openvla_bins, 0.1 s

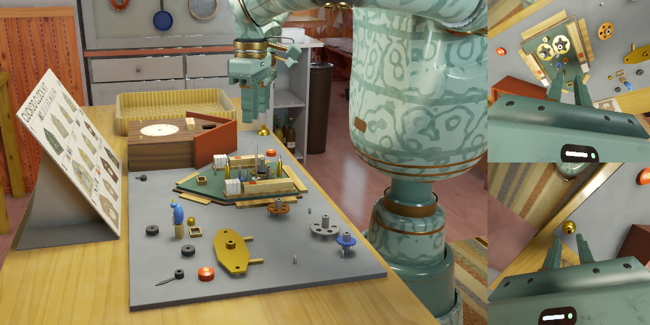R 57 -159 1456, 0 93 37, -31 35 -89, 29. L 14 -97 1050, 0 93 37, -40 34 -85, 22. Base. Camera 475, -1 -93 -36

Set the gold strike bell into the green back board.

128 131 129 128 128 128 67 121 135 111 129 123 126 50 128 128 128
